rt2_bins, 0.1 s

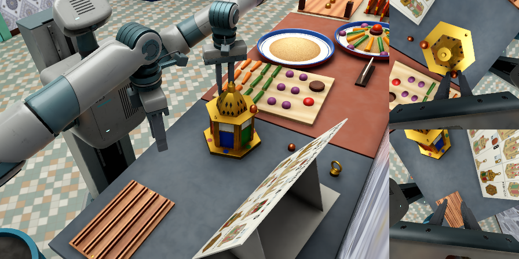R 454 -98 240, 0 0 -100, 88 -47 0, 42. L 386 254 152, 0 0 -100, -67 -74 0, 23. Base. Camera 939 -449 794, -53 52 -67, 75 66 -8

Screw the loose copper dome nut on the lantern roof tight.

0 128 128 128 128 128 128 170 128 128 128 128 128 92 223 128 128 128
